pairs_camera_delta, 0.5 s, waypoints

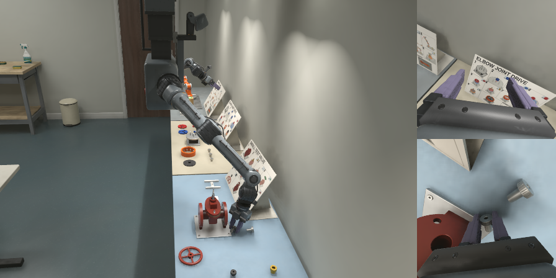R 129 435 1538, -25 89 38, 77 42 -48, 27. L 53 -407 2439, 67 46 59, 45 38 -81, 94. Base. Camera 1856, 3 -91 -42

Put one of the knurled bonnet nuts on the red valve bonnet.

R: position x=+6 y=-170 z=-79 rotation rx=+0.0 ry=+0.1 rz=-0.1 grip=-27 | L: position x=+0 y=+0 z=+0
